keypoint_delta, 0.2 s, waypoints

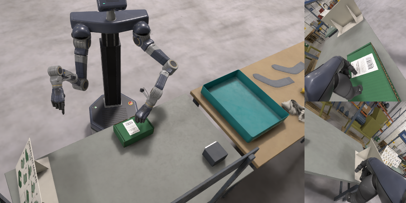R -442 1293 954, 4 98 -20, 22 -21 -95, 42, tips 15 8 124, 15 86 126, 7 44 74, -10 40 66, -21 39 60. L 49 1401 972, 0 100 -1, 70 0 71, 19, tips 15 -23 124, 15 -71 125, 6 -44 74, -10 -40 66, -22 -39 59. Base. Camera 1528, 7 77 63, 100 -9 0

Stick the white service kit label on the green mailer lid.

R499501500502499494500501503t500499500i500500500m500500499r500500500l500500500 L499500499503501505497501498t500500500i500500500m500500500r500500499l500500500 B500500500
